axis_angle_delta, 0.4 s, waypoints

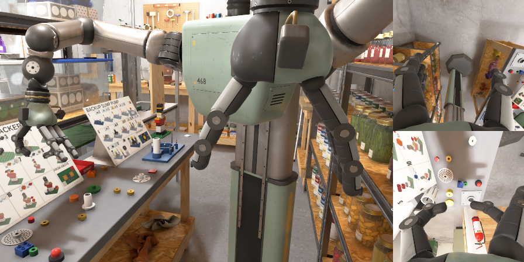R 529 -285 231, 16 10 -98, -56 83 -1, 41, tips 0 -30 129, 23 103 129, 0 29 130, -23 100 131. L 470 392 393, -1 -1 -100, 54 -84 0, 126, tips 0 76 145, 23 -74 147, 0 -74 147, -23 -74 147. Base. Camera 725 550 502, -66 -71 -25, -73 68 1

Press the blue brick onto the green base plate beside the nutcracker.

right position: -0.6 -0.4 0.2; rotation: 0.44 -0.88 -0.16 0.3; thumb: 0.0 0.0 0.0; index: 0.0 0.0 0.0; middle: 0.0 0.0 0.0; ring: 0.0 0.3 -0.3
left position: -0.6 -0.4 0.4; rotation: 0.56 -0.82 -0.15 0.4
base: 2.2 2.2 3.7
